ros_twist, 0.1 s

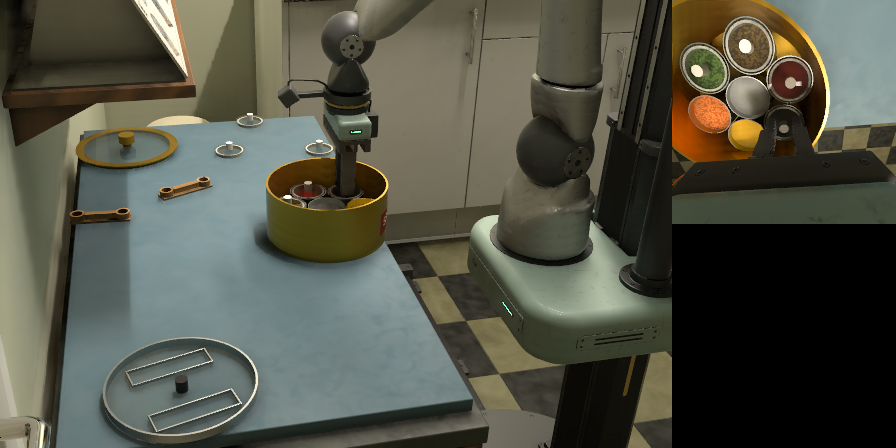R 363 -39 898, 0 0 -100, 0 -100 0, 21. Base. Camera 638 1080 1452, -20 -86 -48, -98 22 2

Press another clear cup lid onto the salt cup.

twist: {linear: {x: -0.001, y: 0.000, z: 0.107}, angular: {x: 0.00, y: 0.00, z: 0.00}}
gripper: {position: 0.021}
cmd_vel: {linear: {x: 0.000, y: 0.000}, angular: {z: 0.00}}
